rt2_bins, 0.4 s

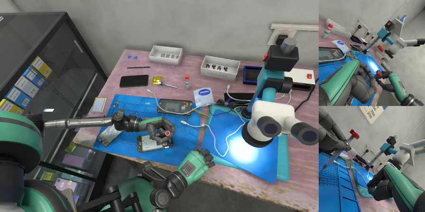R 495 46 50, 61 10 -79, 76 24 61, 0, tips 13 40 123, 21 48 125, 4 50 125, -12 51 122, -28 53 109. L 422 143 94, 21 -97 -14, -98 -21 1, 0, tips 18 -38 105, 19 -54 107, 7 -45 63, -10 -43 56, -22 -41 51. Camera 362 -77 694, 13 52 -84, 88 -45 -15

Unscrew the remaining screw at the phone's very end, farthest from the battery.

0 128 128 128 128 128 128 254 128 128 128 128 128 128 128 128 128 128 128 128 128 128 128 125 128 128 128 129 71 255 128 128 128 128 128 128 128 128 128 128 128 128 128 128 128
